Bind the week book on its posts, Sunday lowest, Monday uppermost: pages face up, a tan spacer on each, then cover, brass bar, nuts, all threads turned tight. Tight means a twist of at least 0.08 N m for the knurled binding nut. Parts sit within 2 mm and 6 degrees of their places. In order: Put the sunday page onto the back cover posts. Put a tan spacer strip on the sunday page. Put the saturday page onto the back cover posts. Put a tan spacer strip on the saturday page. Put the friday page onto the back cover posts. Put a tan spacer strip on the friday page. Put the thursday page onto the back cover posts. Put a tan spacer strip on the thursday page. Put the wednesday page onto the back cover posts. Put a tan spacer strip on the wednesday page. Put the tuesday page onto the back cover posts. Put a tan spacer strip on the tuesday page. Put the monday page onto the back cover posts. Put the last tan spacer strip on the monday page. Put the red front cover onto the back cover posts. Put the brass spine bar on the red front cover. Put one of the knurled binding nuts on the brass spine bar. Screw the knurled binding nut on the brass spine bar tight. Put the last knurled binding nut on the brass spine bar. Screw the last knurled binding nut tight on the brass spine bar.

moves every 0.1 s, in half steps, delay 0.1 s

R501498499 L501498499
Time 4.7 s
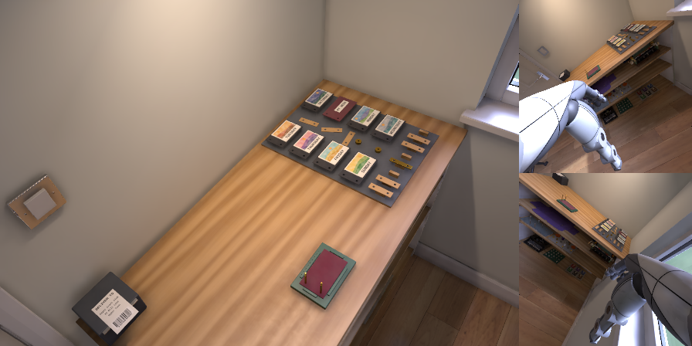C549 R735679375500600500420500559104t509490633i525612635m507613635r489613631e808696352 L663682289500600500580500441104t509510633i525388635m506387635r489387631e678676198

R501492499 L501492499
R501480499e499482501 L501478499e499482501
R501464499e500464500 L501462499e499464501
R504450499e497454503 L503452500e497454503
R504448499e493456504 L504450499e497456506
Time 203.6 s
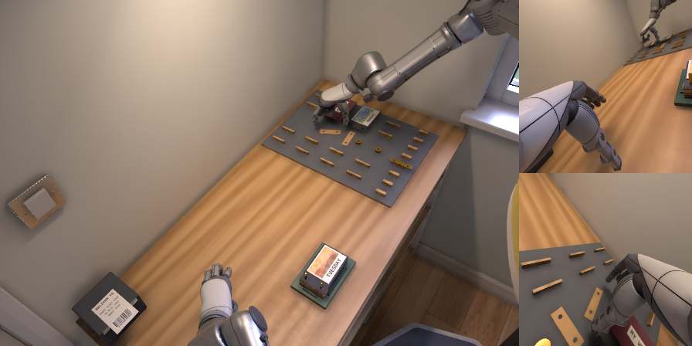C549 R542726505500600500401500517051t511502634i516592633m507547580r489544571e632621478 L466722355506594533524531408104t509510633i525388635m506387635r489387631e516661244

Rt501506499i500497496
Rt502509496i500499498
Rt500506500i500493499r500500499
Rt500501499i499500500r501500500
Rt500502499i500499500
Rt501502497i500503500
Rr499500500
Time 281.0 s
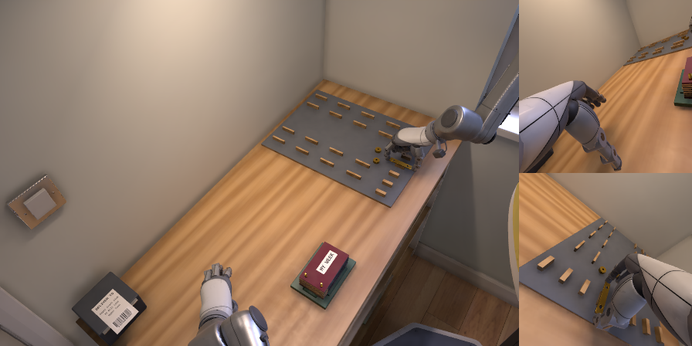C549 R590730460499600501422498563043t512510634i516593636m507547572r489544565e666617468 L466722355506594533524531408104t509510633i525388635m506387635r489387631e516661245

R500474497t500505500m500501498r500501498
R499464496t500505500r500501499
R490454493t500506500
R473448487t500506500i501494500
R448454474t499506500
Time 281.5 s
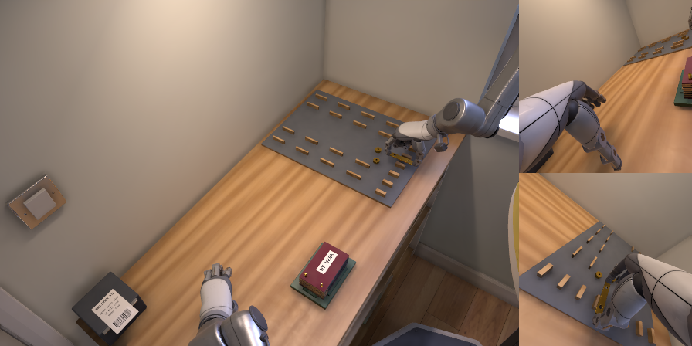C549 R589722460499600501422498563044t512510634i516593636m507548570r489545563e665610471 L467722355506594533524531408104t509510633i525388635m506387635r489387631e516661245

R426470463t499506500
R412484451t499506500e456564506
R410490445t499506500e445578503
R410492439t499506500e441586496
R413492434500498500500t499506500e437590488
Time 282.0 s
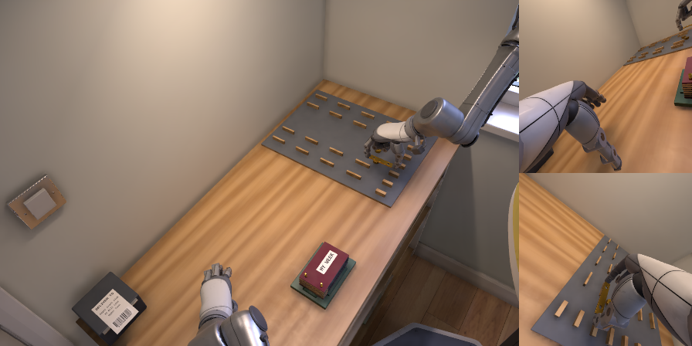C549 R567716448499600501422499563044t512510634i517592636m507548570r489545563e653626471 L466722355506594533524531408104t509510633i525388635m506387635r489387631e516661245

R419492428t499506500e431590483
R424492423t499506500e428590477
R430492417t499506499e424588470
R435492413t499506499e420584462
R440492411t499506500e419580455
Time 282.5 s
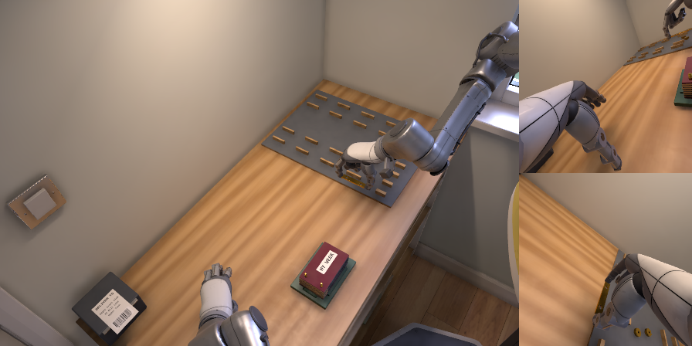C549 R544715426499600501422499562044t512510634i517592636m507548570r489545563e633650464 L466722354506594533524531408104t509510633i525388635m506387635r489387631e516661244

R447492407t499506500e421574448
R452492402t499506500e421570443
R458492400500498500500t499506500e421564437
R462494398t499506500e424560431
R463492400t499506500e426552427
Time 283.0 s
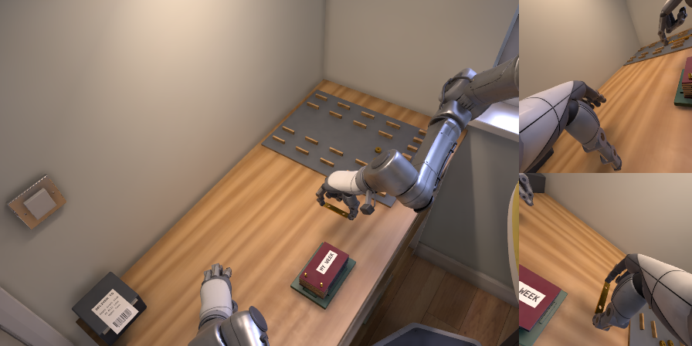C549 R531713400499600501421499561044t512510634i517592636m507548570r489545563e612669448 L466722354506594533524531408104t509510633i525388635m506387635r489387631e516661244

R465492399t499506500e427544423
R466494400t500506500e429538422
R467496407t500506500e436530423
R470498416t500506500e444522429
R475504433499498501500t500506500e458514444
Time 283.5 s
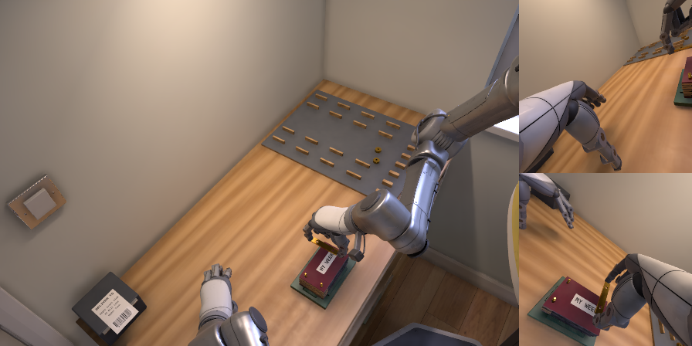C549 R521712374499600501421499561044t512510634i517592636m507548570r489545563e594679427 L466722354506594533524531408104t509510633i525388635m506387635r489387631e516661244

R481514454t500506500e473510462
R488520473t500506500e485506476
R495518486t500506500e492502486
R499512493t500506500
R499508496t500506500
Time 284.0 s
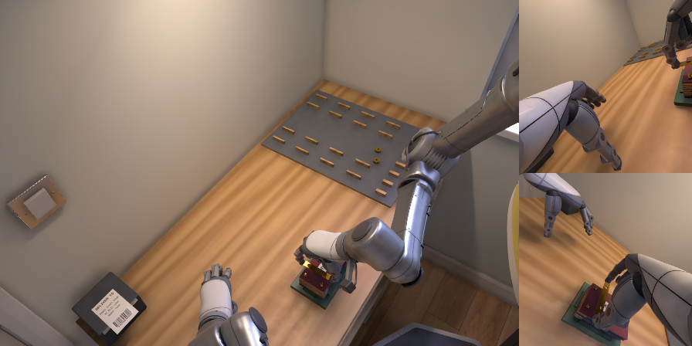C549 R517716366499600501421499561044t512510634i517592636m507548570r489545563e590680420 L466722354506594533524531408104t509510633i525388635m506387635r489387631e516661244

R500504497t500506500
Rt500506500
Rt500506500
Rt500506500i500494500
Rt500506500
Rt500506500
R501500501t500506500
R503500503t500506500
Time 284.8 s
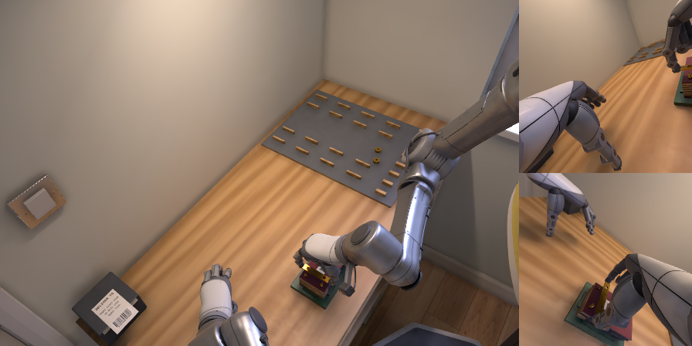C549 R517717366499600501421499561044t512510634i517592636m507548570r489545563e590680420 L466722354506594533524531408104t509510633i525388635m506387635r489387631e516661244

R504500504t500506500
Rt500506500
Rt500506500
Rt500506500
R501498499t500506499
R499496496500502500500t500506499
R497494491t499506500
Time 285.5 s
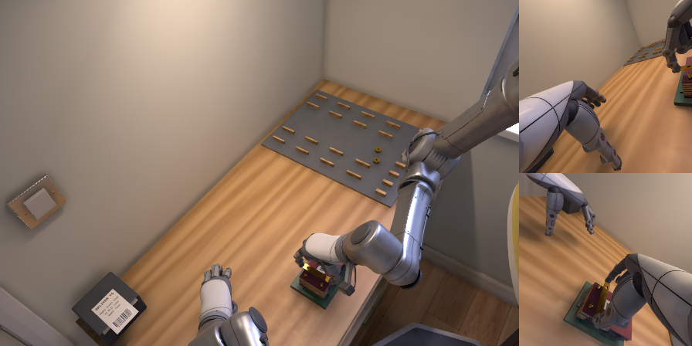C549 R517717366499600501421499561044t512510634i517592636m507548570r489545563e590681420 L466722354506594533524531408104t509510633i525388635m506387635r489387631e516661244

R496496490501504501500t499506500
R495500489t499506500
R496502490500502500500t499506500
R499502496t499506500
R500502500t499506500
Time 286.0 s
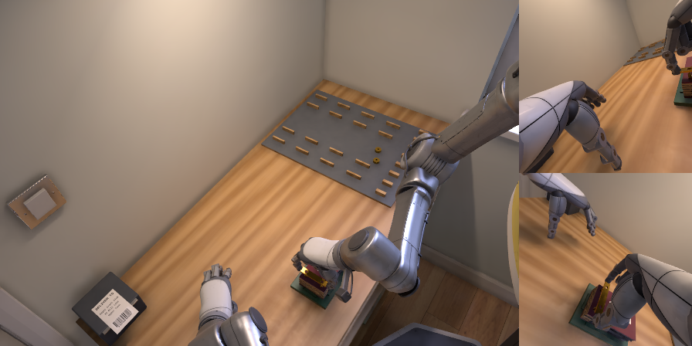C549 R515718363499600501422498563044t512510634i517592636m507548570r489545563e589681416 L466722354506594533524531408104t509510633i525388635m506387635r489387631e516661244

R501502501t499506500
R501502499t499506500
Rt499506500
R501500501t499506500
Rt499506500
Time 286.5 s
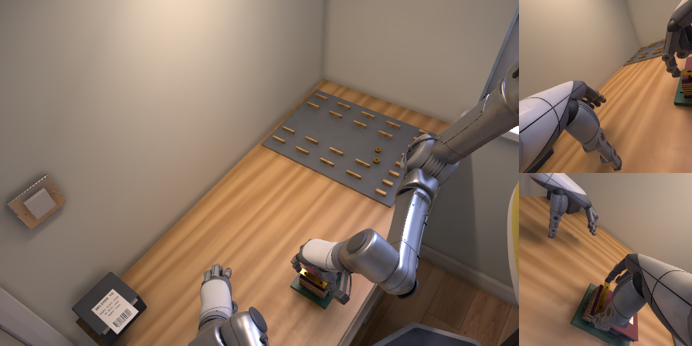C549 R515719363499600501422498563044t512510634i517592636m507548570r489545563e589681416 L466722354506594533524531408104t509510633i525388635m506387635r489387631e516661244

R504500502t499506500
R506500500t499506500
Rt499506499
R501502501t499506499
R500502500t499506500
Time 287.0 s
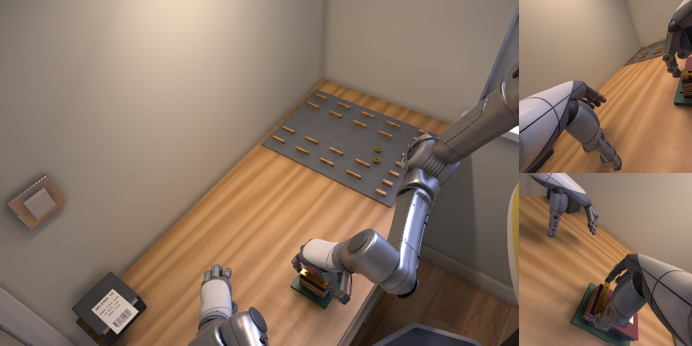C549 R515719363499600501422498563044t512510634i517592636m507548570r489545563e589681416 L466722354506594533524531408104t509510633i525388635m506387635r489387631e516661244

Rt499506500
Rt499506500
Rt499506500
Rt499506500
Rt499506500
R501500501t499506500
R501502501t499506500
R503502503t499506500
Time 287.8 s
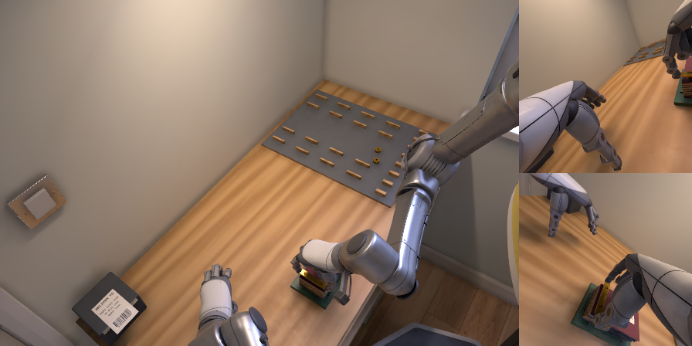C549 R515720363499600501422498563044t512510634i517592636m507548570r489545563e589681416 L466722354506594533524531408104t509510633i525388635m506387635r489387631e516661244

R506500503t499506500
R506500500t499506500
Rt499506499
R500502500t499506499
Rt499506500
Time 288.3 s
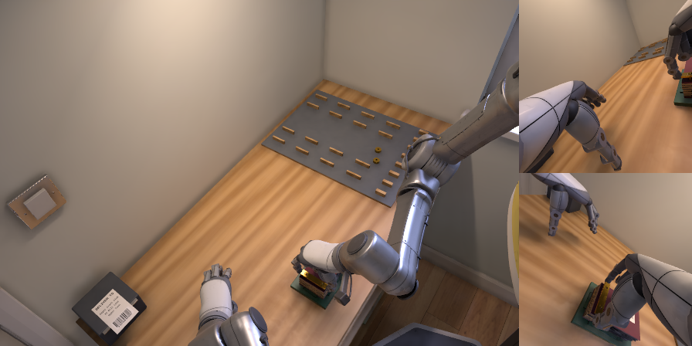C549 R515720363499600501422498563044t512510634i517592636m507548570r489545563e589681416 L466722354506594533524531408104t509510633i525388635m506387635r489387631e516661244

R501502501t499506500
Rt499506500
R504502502t499506500
R503502500t499506500
Rt499506500
